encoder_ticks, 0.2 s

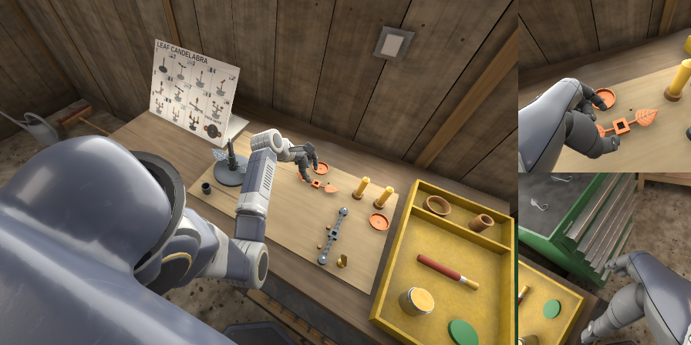R joints 82 5 -7 131 36 -110 35, 288 -406 204, 51 47 -72, 33 -88 -34, 96, tips 15 -12 123, 21 106 124, 4 106 125, -13 107 122, -28 104 102. L joints -7 25 37 78 21 -70 -13, 577 244 63, 8 -46 -88, -98 -18 0, 27, tips 15 -18 124, 16 -76 125, 6 -44 74, -10 -40 66, -21 -39 60. Torso joints 655. Base. Head 41 51. Camera 90 49 690, 47 41 -78, 66 -75 0
2980,2108,1967,3536,2458,794,2448,96,15,-12,123,21,106,124,4,106,125,-13,107,122,-28,104,102,1966,2335,2470,2938,2287,1248,1895,27,15,-18,124,16,-76,125,6,-44,74,-10,-40,66,-21,-39,60,655,0,0,2048,2515,2634

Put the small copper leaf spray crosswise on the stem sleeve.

2980,2108,1967,3536,2458,794,2448,96,15,-12,123,21,106,124,4,106,125,-13,107,122,-28,104,102,1957,2325,2469,2922,2292,1275,1894,27,16,-18,124,16,-76,125,6,-44,74,-10,-40,66,-21,-39,59,655,0,0,2048,2514,2634
